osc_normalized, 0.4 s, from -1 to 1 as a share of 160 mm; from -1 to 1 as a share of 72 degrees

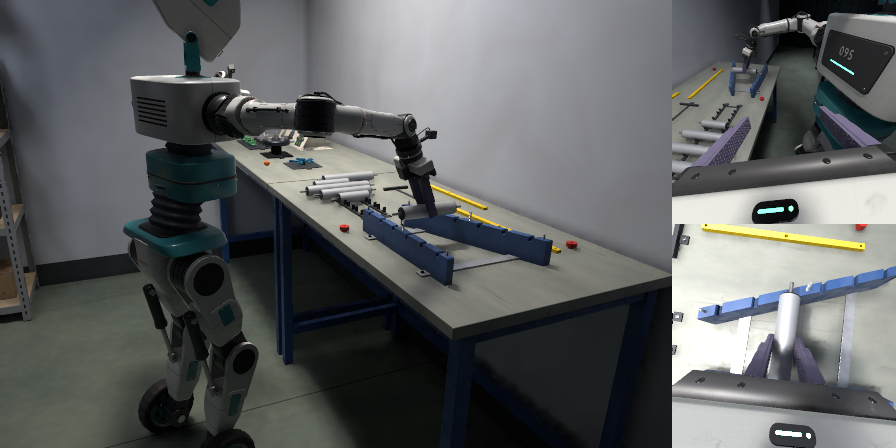R 431 -594 104, 36 -14 -92, -36 -93 0, 37. L 335 121 305, -25 -88 -41, -96 19 18, 128. Base. Camera -734 -1379 523, 68 66 -32, 70 -71 1

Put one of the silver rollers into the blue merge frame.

[-0.002, -0.001, -0.181, -0.004, -0.005, -0.007, 0.57, 0.000, 0.000, 0.000, 0.000, 0.000, 0.000, -1.00, 0.000, 0.000, 0.000]
